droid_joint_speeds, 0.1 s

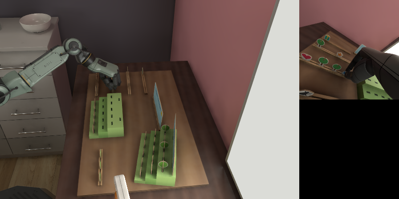R joints 16 10 100 -29 -76 43, 601 -238 49, 9 -10 -99, 50 -86 13, 0, tips 20 48 148, 22 64 150, 8 53 88, -14 49 78. Torso joints 719. Base. Camera -143 -947 797, 65 43 -63, 58 -82 3

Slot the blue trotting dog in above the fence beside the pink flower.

[0.00, 0.02, 0.09, 0.01, -0.10, -0.06, 1.00, 0.000, 0.000, 0.000, 0.000, 0.000, 0.000, 0.000, 0.001, -0.017, 0.000, 0.000, -0.012, 0.001, 0.000, 0.000, 0.00]
